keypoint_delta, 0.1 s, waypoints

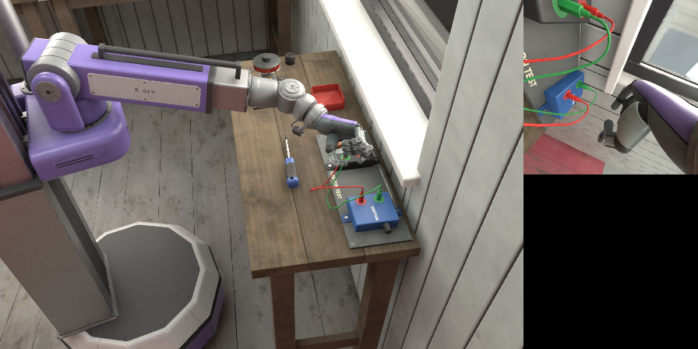R 168 807 790, 16 37 -92, 99 0 17, 7, tips 17 29 104, 18 67 105, 6 35 85, -9 32 78, -18 32 69. Camera 950, -4 72 69, 100 6 0

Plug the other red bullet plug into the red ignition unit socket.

R477463491502523511493523510t500500501i500500500m500500501r500500500l500501501
